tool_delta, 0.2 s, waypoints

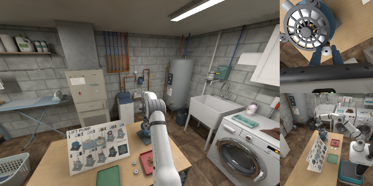R 51 569 770, 0 100 0, -99 0 14, 26. Base. Camera 780, 0 39 92, 100 0 0

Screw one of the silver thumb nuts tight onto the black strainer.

R500499500500500514474 B500500500
